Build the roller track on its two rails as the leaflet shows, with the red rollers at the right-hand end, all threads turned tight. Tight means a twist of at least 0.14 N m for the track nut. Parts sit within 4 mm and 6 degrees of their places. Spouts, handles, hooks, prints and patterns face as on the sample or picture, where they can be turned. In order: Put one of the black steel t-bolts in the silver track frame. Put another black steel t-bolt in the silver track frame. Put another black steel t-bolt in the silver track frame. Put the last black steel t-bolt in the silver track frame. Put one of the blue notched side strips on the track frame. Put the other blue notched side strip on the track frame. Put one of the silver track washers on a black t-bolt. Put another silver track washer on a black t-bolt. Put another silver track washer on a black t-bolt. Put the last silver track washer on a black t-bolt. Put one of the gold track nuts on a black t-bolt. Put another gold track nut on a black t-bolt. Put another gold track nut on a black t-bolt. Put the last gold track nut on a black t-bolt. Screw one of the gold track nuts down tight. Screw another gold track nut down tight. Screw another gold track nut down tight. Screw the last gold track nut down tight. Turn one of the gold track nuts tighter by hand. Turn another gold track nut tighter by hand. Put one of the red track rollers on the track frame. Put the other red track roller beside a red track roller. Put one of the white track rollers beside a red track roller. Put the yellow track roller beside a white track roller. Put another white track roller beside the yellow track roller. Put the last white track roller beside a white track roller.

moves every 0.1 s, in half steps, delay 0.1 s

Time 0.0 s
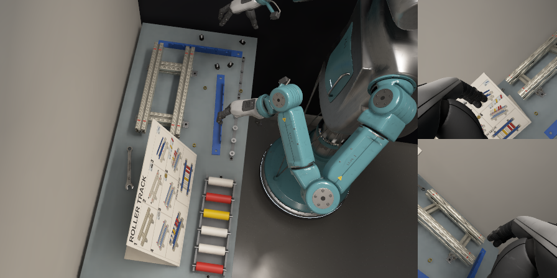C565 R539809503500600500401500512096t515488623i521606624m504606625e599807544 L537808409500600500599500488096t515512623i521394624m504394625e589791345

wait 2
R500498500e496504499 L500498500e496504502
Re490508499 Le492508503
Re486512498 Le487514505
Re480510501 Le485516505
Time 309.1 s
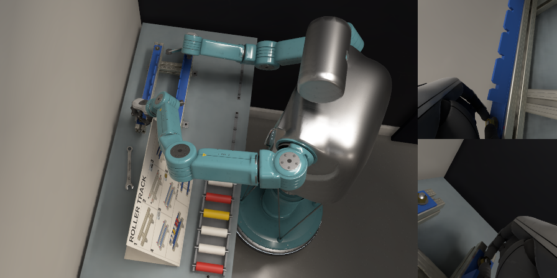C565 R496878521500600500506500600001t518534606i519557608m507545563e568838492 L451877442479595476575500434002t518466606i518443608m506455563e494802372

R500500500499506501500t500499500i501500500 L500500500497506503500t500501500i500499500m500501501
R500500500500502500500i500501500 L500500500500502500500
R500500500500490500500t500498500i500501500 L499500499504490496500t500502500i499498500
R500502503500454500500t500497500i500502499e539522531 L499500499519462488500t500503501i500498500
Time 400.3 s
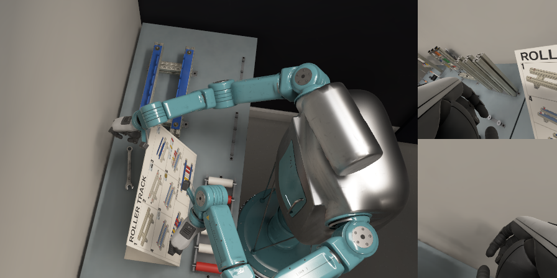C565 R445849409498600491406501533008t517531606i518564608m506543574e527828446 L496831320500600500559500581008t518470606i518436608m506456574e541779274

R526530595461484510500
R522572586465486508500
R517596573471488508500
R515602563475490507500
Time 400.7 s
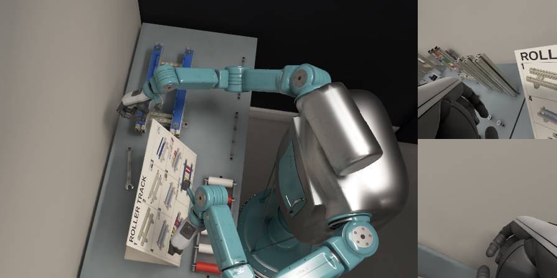C565 R450851430492592462402501521008t517531606i518564608m506543574e541835464 L496831320500600500559500581008t518470606i518436608m506456574e541779274

R513596556477490504500
R508578538485494502500
R504556520493498502500
R503530506
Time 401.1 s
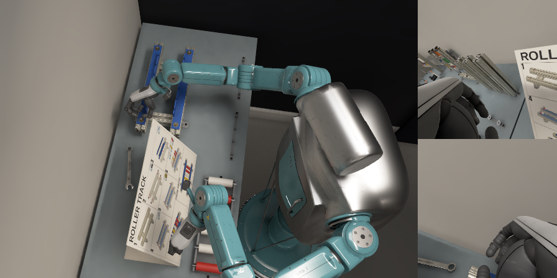C565 R452870441493584447401500514008t517531606i518564608m506543574e551840469 L496831320500600500559500581008t518470606i518436608m506456574e541779274

hold
R500502500500500500500
hold
hold
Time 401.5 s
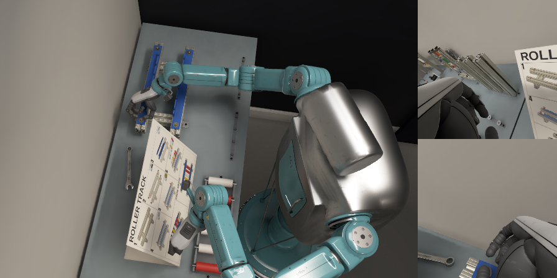C565 R453874442492584446401500514008t517531606i518564608m506543574e552841469 L496831320500600500559500581008t518470606i518436608m506456574e541779274

R500504497
R500510497
R500514500
R500514500
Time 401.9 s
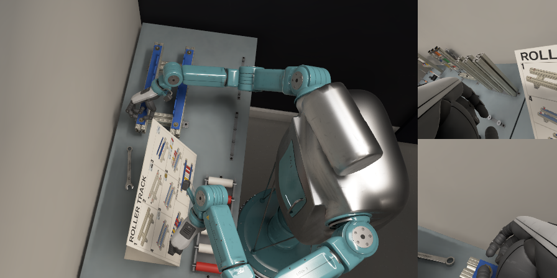C565 R452875441492584446401500514008t517531606i518564608m506543574e552841468 L496831320500600500559500581008t518470606i518436608m506456574e541779274

R500514500
R500512500
R500508500
hold
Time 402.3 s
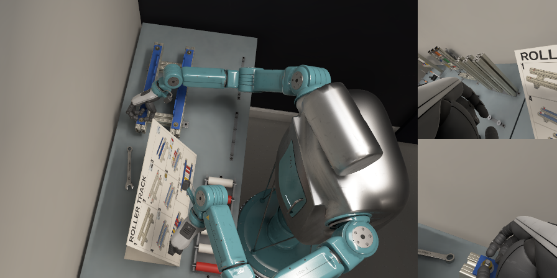C565 R452877441493584446401500514008t517531606i518564608m506543574e552842468 L496831320500600500559500581008t518470606i518436608m506456574e541779274

hold
hold
Rt500505500i500495500
hold
Ri500495500
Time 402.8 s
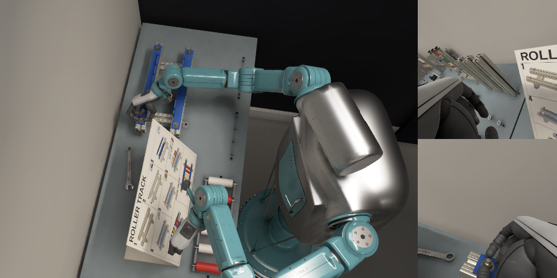C565 R452878441493584446401500514004t517533606i518561608m506543574e552842467 L496831320500600500559500581008t518470606i518436608m506456574e541779274

Rt500499499i500499499
Rt501503497i501496497m500500498
Rt501508495i502492495m500500497
Rt501510495i502491495m500500497
Rt501509496i502491496m500500497
R500502500t500505498i500495498m500500497
R500508500t500503499i500496499m500500497
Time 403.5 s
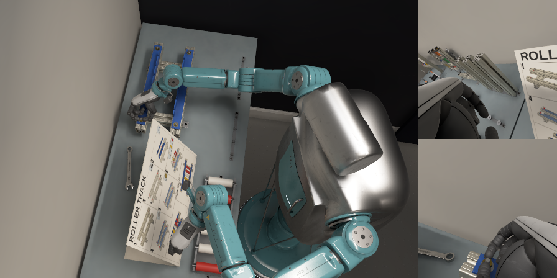C565 R453878442492584446401500514001t518534606i519558607m506543570e552842467 L496831320500600500559500581008t518470606i518436608m506456574e541779274

R500512500m500500497
Rt500504498m500500497
Rm500500497
Rm500500497
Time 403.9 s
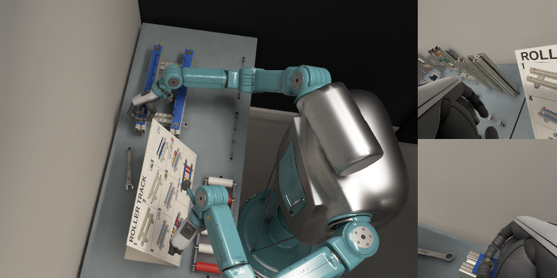C565 R452878442492584446401499514002t519534606i519558607m506543566e552842467 L496831320500600500559500581008t518470606i518436608m506456574e541779274

Ri500496498
Rt500509496i501492496m500501499
Rt501515492i503487492
R501508499500504497500t501517491i503485491
R501508499500514497500t501518491i503484491m500501499
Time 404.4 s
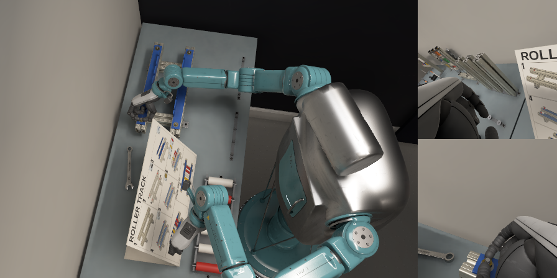C565 R452878442492584446401499514002t519534606i518558607m506544564e552842467 L496831320500600500559500581008t518470606i518436608m506456574e541779274

R501508499500522500500
R501508499500524500500i503484490
R501510499499524499500
R501510499499524499500
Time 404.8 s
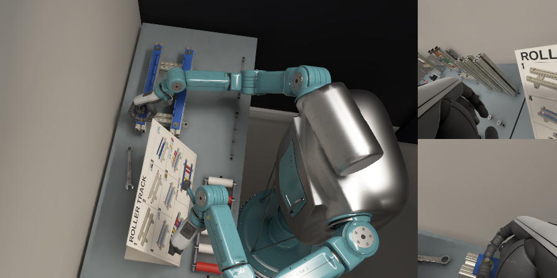C565 R452878442485584448404499527002t518534606i519558608m506545563e555845466 L496831320500600500559500581008t518470606i518436608m506456574e541779274

R503510500500526500500
R501510501500526500500
R501512501500526497500
R501510501500526497500
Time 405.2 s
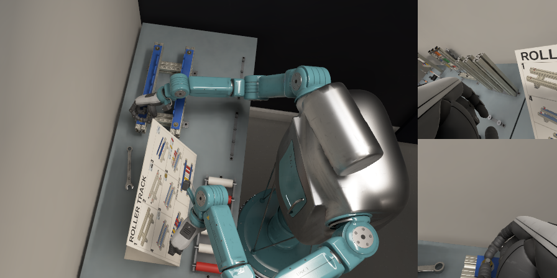C565 R452878442477584450409499541002t517534606i518558608m506546563e558848462 L496831320500600500559500581008t518470606i518436608m506456574e541779274

R503510500500524500500
R503512500500524500500
R503512500499526499500
R501510499500526497500
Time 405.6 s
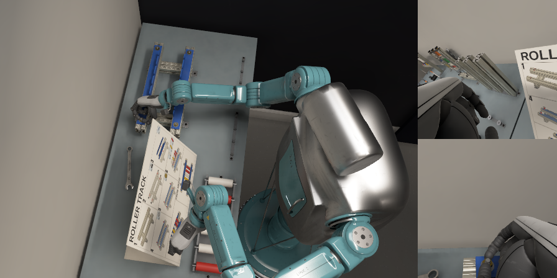C565 R452878442468584456419499558002t517534606i518558608m506545563e560851456 L496831320500600500559500581008t518470606i518436608m506456574e541779274

R500510500500520497500
hold
hold
hold
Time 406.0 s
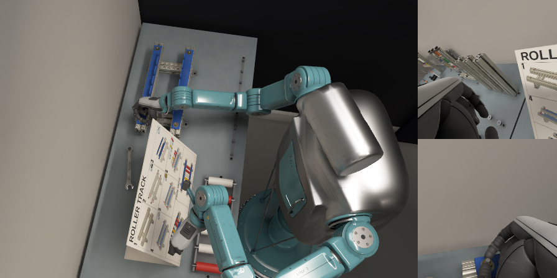C565 R452878442463584460427500568002t517534606i518558608m506545563e560853451 L496831320500600500559500581008t518470606i518436608m506456574e541779274

R500506500500498500500t502509496i502491495
R500500500500496500500t500501500i500499500
R500500500500494497500t500499500i500501500
R500500500499494499500t500498500i500502500
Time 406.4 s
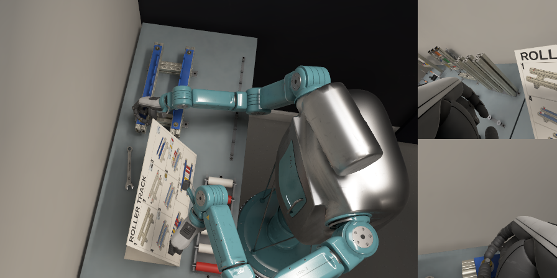C565 R452878442463584459425500567002t517534606i518558609m506545563e560853452 L496831320500600500559500581008t518470606i518436608m506456574e541779274

R500500500500490500500t500497501i500503500
R500500500500486500500t500496502i499503500
R500500500500490500500t500497500i499504500m500500501
Rt500499499m500499505
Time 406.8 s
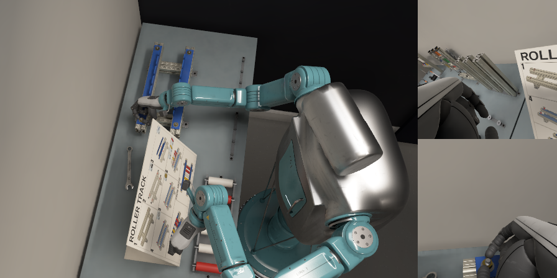C565 R452878442467584457420500561008t517531607i518561609m506545563e559852455 L496831320500600500559500581008t518470606i518436608m506456574e541779274

Ri500502499m500500506
Rm500500506
R500500500500494500500t501500500m500500505
R499502499500462500500m500499505
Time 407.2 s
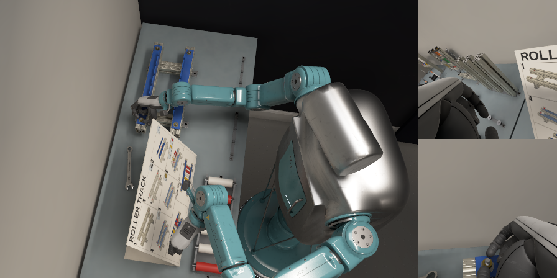C565 R452878442468584456420500560009t517530606i518564608m506545570e559852455 L496831320500600500559500581008t518470606i518436608m506456574e541779274

R497502500500430500500
R496500504500416500500
R496498504500414500500m500500501
R496498504500420500500
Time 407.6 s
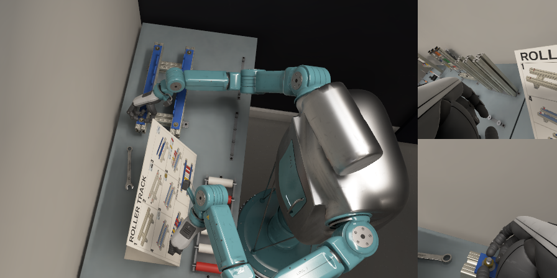C565 R453879441488584448403500523009t518530606i518564607m506544573e554844467 L496831320500600500559500581008t518470606i518436608m506456574e541779274

R496498502497428500500
R497496500499444501500
R500496497499470501500
hold
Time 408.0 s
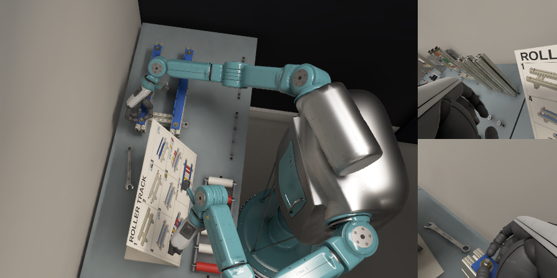C565 R453878442517584448405500469009t518530606i518564608m506544574e538831465 L496831320500600500559500581008t518470606i518436608m506456574e541779274

hold
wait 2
Rt500502500i500498500
R499500501t500505500i501495500
R499502501
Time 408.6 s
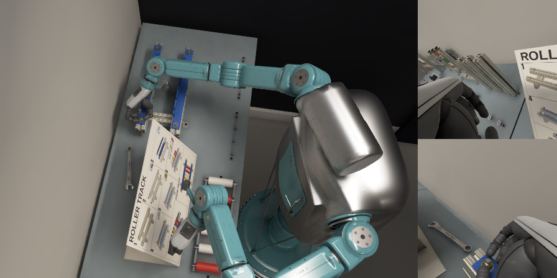C565 R453878441518584448405500468008t518530606i518564608m506544574e536830464 L496831320500600500559500581008t518470606i518436608m506456574e541779274

Ri501496500
R500506500t500499499i500499499
R500510500t500504497i500495497m500500498
R499510499t500509495i501491494m500500497
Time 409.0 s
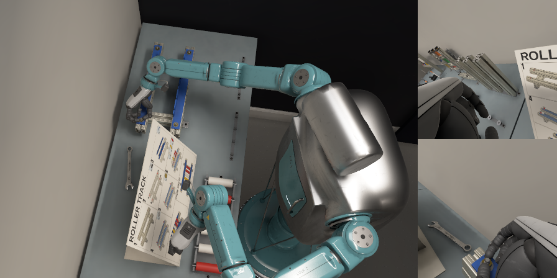C565 R453878442518584448405500468003t518534606i519559608m506544574e536829464 L496831320500600500559500581008t518470606i518436608m506456574e541779274

Rt500510495i502490495m500500497
R500508500t500512495i502489495m500500497
Rt500511495i502490495m500500497
Rt500512494i502488494m500500497
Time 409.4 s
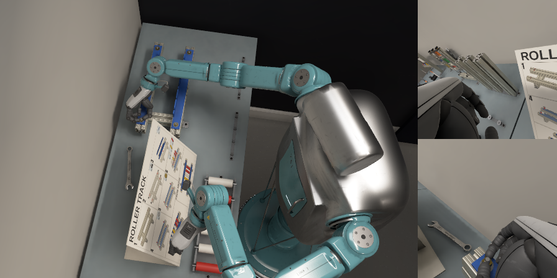C565 R453879442517584448405500468002t519534605i519558607m507544571e536829464 L496831320500600500559500581008t518470606i518436608m506456574e541779274

Rt501516492i503486492m500500497
R500510500501502499500i503485491m500500497
R500510500501510499500m500500497
R500510500500520500500m500500497
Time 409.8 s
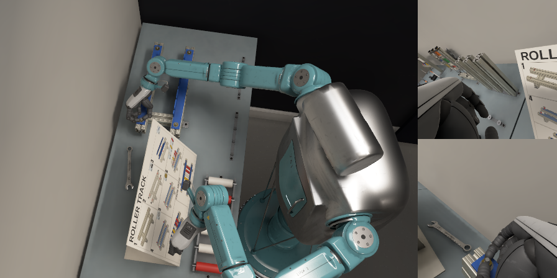C565 R453879442517584448405500468002t519534606i518558607m507544567e536829464 L496831320500600500559500581008t518470606i518436608m506456574e541779274

R501510499500526500500
R501510499501526499500
R500510500500526497500m500501499
R500510500499526499500
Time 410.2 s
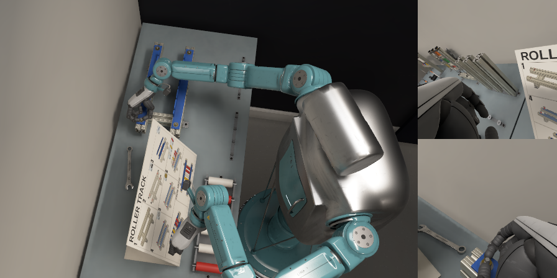C565 R453878442509584447401500483002t518534605i519558608m507544564e543835467 L496831320500600500559500581008t518470606i518436608m506456574e541779274

R500510500500526500500
R500510500500526500500
R500510500500526500500
R500510500500526500500
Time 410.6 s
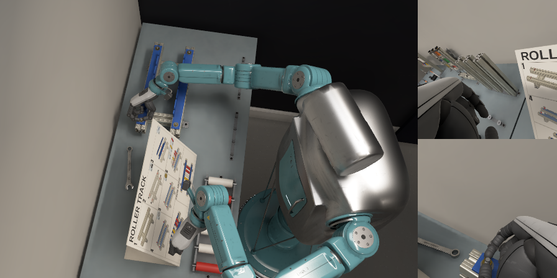C565 R453878442499584446400500502002t517534605i519559608m507545563e549839469 L496831320500600500559500581008t518470606i518436608m506456574e541779274

R500510500500526500500
R500512500499526499500i503484488
R499512501500526497500
R499512501501526499500
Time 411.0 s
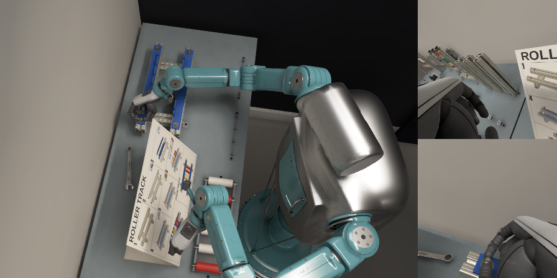C565 R453878442489584446402499520002t515535605i519559608m507545563e554842469 L496830320500600500559500581008t518470606i518436608m506456574e541779274

R499512501501528499500
R499512501499528499500
R499512501499526499500
R500512503500526500500
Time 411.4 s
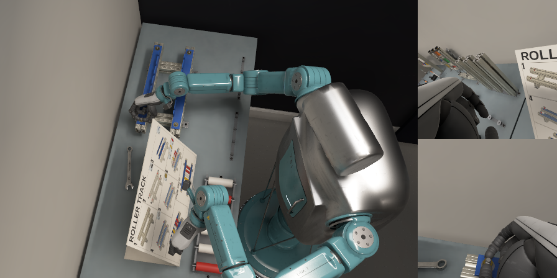C565 R452878441480584449407499535002t515534605i518559608m507545563e557845467 L496831320500600500559500581008t518470606i518436608m506456574e541779274

R500512503501526499500
R500512503500528497500
R499512504499528499500t507515494
R499512504500526500500
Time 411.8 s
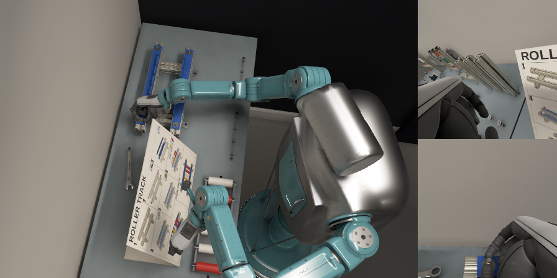C565 R452878441470584454416500554002t513535604i518559609m507545563e559849461 L496831320500600500559500581008t518470606i518436608m506456574e541779274

R500512506501516499500
hold
Rt501514493i503485490
Rt499509495i503487493
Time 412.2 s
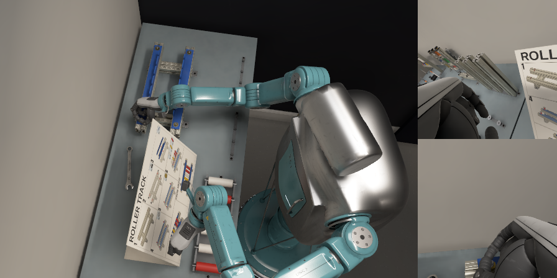C565 R451878441465584458422499563000t521541603i519555606m507545563e559851457 L495831320500600500559500581008t518470606i518436608m506456574e541779274

Rt498509495
R509506505500498497500t497504497i501492495m500499502
R509502505500496497500t496495501i500502499m500497504
R509502505500496500500t496489502i499509501m500499509
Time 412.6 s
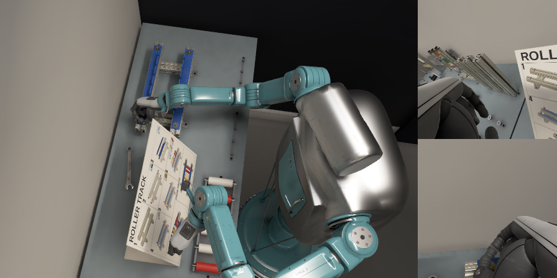C565 R451878441466584458422500562000t522543604i519554606m507545563e558851457 L496831320500600500559500581008t518470606i518436608m506456574e541779274

R509502505500494500500t495488502i498510501m500500508
R506504505500488500500t495488503i499509501
R502504504500486500500i500503501
R499502501500490500500t499498501m500500502
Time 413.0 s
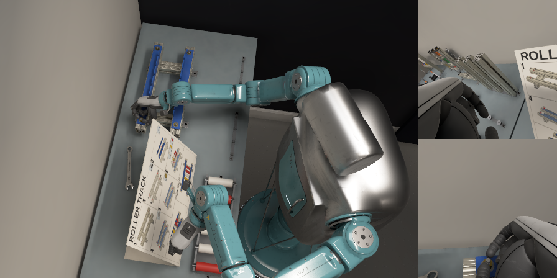C565 R452878442469584456418500558007t518531606i518564607m507543572e559850459 L496831320500600500559500580008t518470606i518436608m506456574e541779274

Rt501501500i500499500
Rt501502500
hold
R500500500500494500500
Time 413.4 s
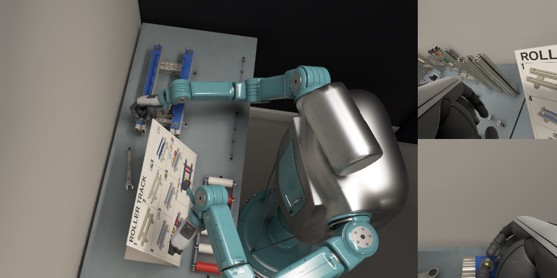C565 R452878442471584455416500554009t517530607i518564608m507543574e559849461 L496831320500600500559500581008t518470606i518436608m506456574e541779274

R500500497500462500500
R497500497499428499500
R496500504499416499500e446438546
R497498506499418501500
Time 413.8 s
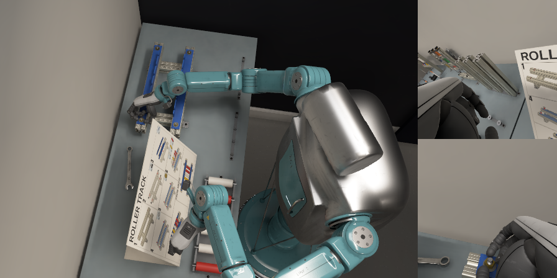C565 R452879441488584448403501523008t518530607i518564608m507543574e555844468 L496831320500600500559500581008t518470606i518436608m506456574e541779274

R497496500499444501500t500499500
Rt500502499i500498499m500500499
Rt500503498i500496498m500500497
Rt500501500i500500501m499500500
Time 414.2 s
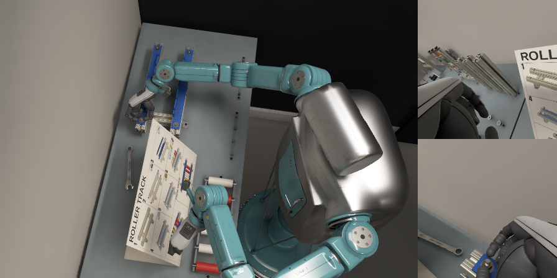C565 R453878441505584446400500491007t518531606i518563607m507543574e545836469 L496831320500600500559500581008t518470606i518436608m506456574e541779274

Rt500501500i500499501
R500500500t500503501i500496501
hold
R501500501t500501500i500499500
Rt500502498i500499498m500501500
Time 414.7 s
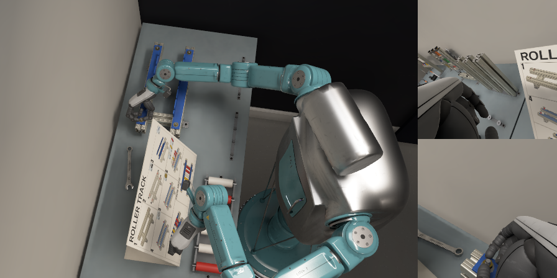C565 R453878441505584446400500491003t518533607i518559608m506543574e546836469 L496831320500600500559500581008t518470606i518436608m506456574e541779274

R500506500t500505497i501496497m501500497
R500510500t500503498i500497498
R500510500i500497499m500500497
Rt500504498i500496498m500500497
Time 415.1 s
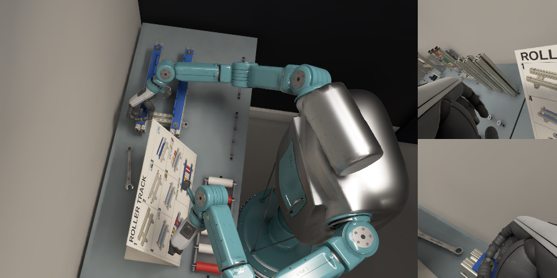C565 R453879441505584446400500491002t518534605i518559606m507543571e546836469 L496831320500600500559500581008t518470606i518436608m506456574e541779274

R500508500t500505498i501495498m500500497
Rt500506498m500500497
Rt500508496i501492496m500500497
Rt501514493i503488493m500500497
R500508500500500500500t501515492i503487492m500500497
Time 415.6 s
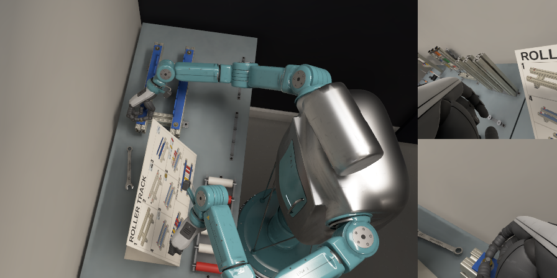C565 R453879442505584446400500491002t519534605i519559606m507543566e546836469 L496831320500600500559500581008t518470606i518436608m506456574e541779274

R500506500500508500500t500517492i501485492m500501498
R501504499500516500500m500501498
R500506500500522500500t502517491i502485491
R500508500500524500500m500501499
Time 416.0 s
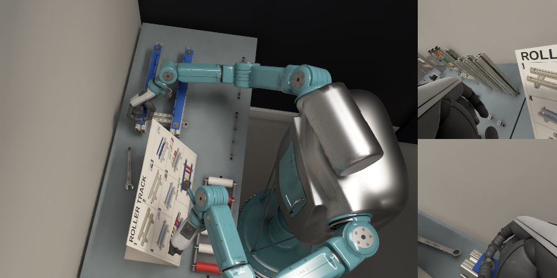C565 R453878441500584445400499499002t517535605i519558608m507544564e548837470 L496831320500600500559500581008t518470606i518436608m506456574e541779274

R501508501500524500500
R500508503500522500500
R500508503500522497500
R500508503500524497500
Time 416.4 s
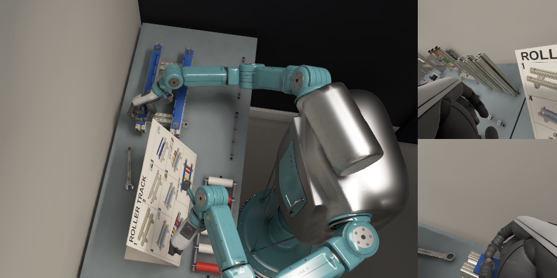C565 R453878441491584446401499515002t516535605i519559608m507545563e553840471 L496831320500600500559500581008t518470606i518436608m506456574e541779274

R500508503500526500500
R500508503500526500500
R500510503501524499500
R500510503500524497500t506516492i503484488
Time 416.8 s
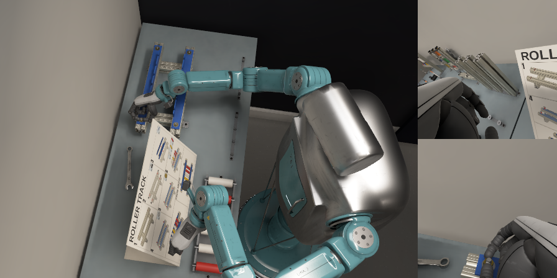C565 R453878441482584448405499532002t514535605i519559608m507545563e556843469 L496831320500600500559500581008t518470606i518436608m506456574e541779274

R499510504499524499500
R499510504500524500500
R500510506501524499500
R500510506500526497500
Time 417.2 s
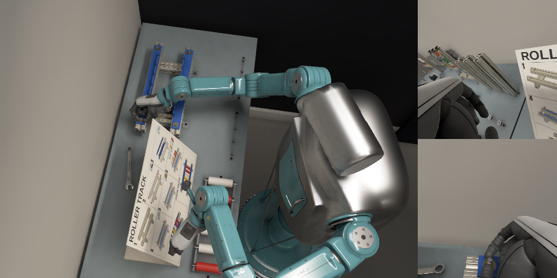C565 R452878441473583452412499547002t514535605i519559608m507545563e558847465 L496831320500600500559500581008t518470606i518436608m506456574e541779274

R500510506500526497500
R504508507501524499500
R509506505501524499500t499509495i503487492
R509506505500524500500
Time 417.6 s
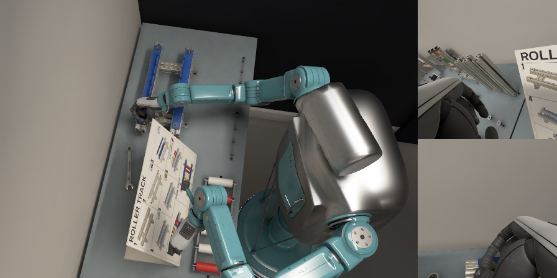C565 R451878441466584457421499561000t521543602i519555606m507545563e559850459 L495831320500600500559500581008t518470606i518436608m506456574e541779274

R509508505499516499500t499510495i503486492
Rt499511494i503486492
Ri503485491
R510510507501502499500t498512493
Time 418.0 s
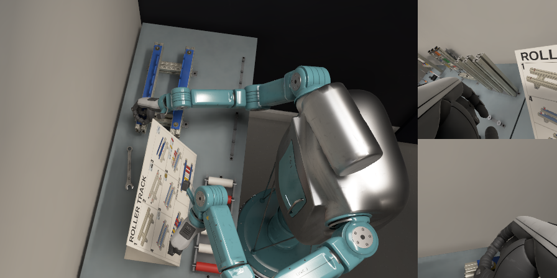C565 R451878441462583460427500568000t522544604i519554607m507545563e559852455 L496831320500600500559500581008t518470606i518436608m506456574e541779274

Ri503485490
Rt498513492i503484490
R509510505500500497500t499512492
R509508505500498497500t498508495i502489493m500499502
R509504505500496497500t496497500i500500498m500498507
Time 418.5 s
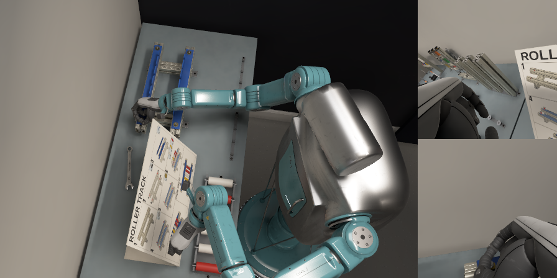C565 R451878441462583460427499569000t522544605i519554607m507545563e559852455 L496831320500600500559500581008t518470606i518436608m506456574e541779274

R509502505500494497500t496488502i499509500m500499507
R509504505500494500500t495486503i498510500m500500506
R506504505500490500500t495486503i498510500m500500503
R500502503500486500500t497493500i499504500m500500502
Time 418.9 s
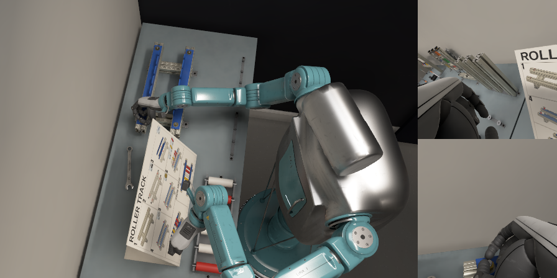C565 R452878442464584459425500566003t519534606i518560607m507544570e559851457 L496831320500600500559500581008t518470606i518436608m506456574e541779274

R499500499500488500500t500499499m500500502
Rt501502499i500499500m500500503
hold
hold
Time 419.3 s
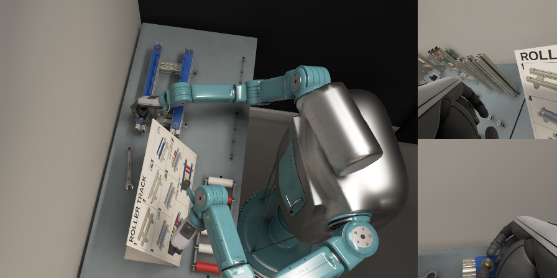C565 R452878442467584457420500560010t517529606i518565607m507543573e559850459 L496831320500600500559500581008t518470606i518436608m506456574e541779274

R500502500500464500500
R497502500499430499500
R497500506499416499500
R496498504500416500500
